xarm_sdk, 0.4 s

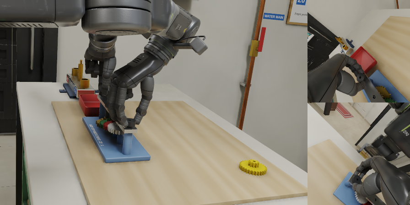R 441 -120 99, 0 0 -100, -98 -18 0, 17, tips 14 31 125, 24 63 125, 6 63 125, -10 43 56, -22 42 51. L 442 104 100, 0 0 -100, -23 -97 0, 18, tips 15 -29 124, 24 -61 125, 6 -63 126, -10 -43 56, -22 -42 51. Base. Camera 194 -827 355, 37 89 -28, 93 -36 10
right.set_servo_cartesian([440.7, -120.4, 99.3, 179.7, -0.1, -79.9])
right.set_gripper_position(153)
right.move_thumb(14.5, 30.6, 124.5)
right.move_index(24.1, 63.0, 125.3)
right.move_middle(5.5, 62.7, 125.2)
right.move_ring(-9.9, 43.2, 56.2)
right.move_little(-21.8, 42.2, 51.0)
left.set_servo_cartesian([442.1, 103.7, 100.3, -179.9, 0.0, -13.0])
left.set_gripper_position(158)
left.move_thumb(15.1, -29.1, 124.0)
left.move_index(24.1, -61.3, 125.5)
left.move_middle(5.9, -62.5, 125.5)
left.move_ring(-9.9, -42.7, 56.0)
left.move_little(-21.7, -41.6, 50.8)
base.move(0.0, 0.0, 0.0)

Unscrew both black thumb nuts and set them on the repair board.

right.set_servo_cartesian([440.8, -121.3, 100.3, 179.8, -0.1, -80.0])
right.set_gripper_position(21)
right.move_thumb(15.1, 52.3, 117.2)
right.move_index(22.1, 52.0, 121.6)
right.move_middle(5.6, 52.4, 121.0)
right.move_ring(-10.0, 43.4, 56.2)
right.move_little(-21.2, 41.4, 51.7)
left.set_servo_cartesian([441.5, 102.5, 100.2, -180.1, 0.3, -13.1])
left.set_gripper_position(26)
left.move_thumb(18.4, -49.9, 117.1)
left.move_index(21.7, -50.8, 121.6)
left.move_middle(5.2, -50.7, 120.8)
left.move_ring(-10.0, -42.9, 55.8)
left.move_little(-21.0, -40.9, 51.4)
base.move(0.0, 0.1, 0.0)
